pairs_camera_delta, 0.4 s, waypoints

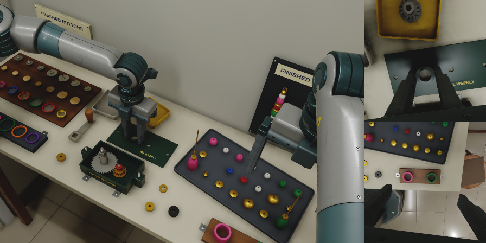R 191 118 616, -7 65 76, 83 46 -31, 128. L -145 44 1012, -7 65 76, 89 39 -25, 35. Camera 822, 7 -65 -76

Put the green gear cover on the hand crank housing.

R: position x=+0 y=+0 z=+0 rotation rx=+0.0 ry=+0.1 rz=+0.0 | L: position x=+2 y=-18 z=-21 rotation rx=+0.0 ry=-0.1 rz=+0.1 grip=-10
